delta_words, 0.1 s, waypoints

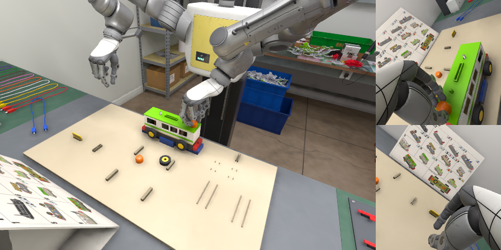R -269 320 677, 0 100 0, -47 0 -88, 3, tips 16 37 134, 17 65 135, 7 47 80, -11 44 71. L 43 372 534, 1 100 -1, 93 -1 36, 14, tips 16 -35 134, 26 -66 135, 6 -65 135, -11 -47 60. Base. Camera 505, 4 59 80, 100 -6 0

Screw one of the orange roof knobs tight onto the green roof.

R left 1 cw 1 close 1t500500500i500500500m500499499r500500500 L right 1 down 2 tipaway 1 cw 16 tipleft 1 close 14t500483494i498507498m500510496r500500500 B500500500
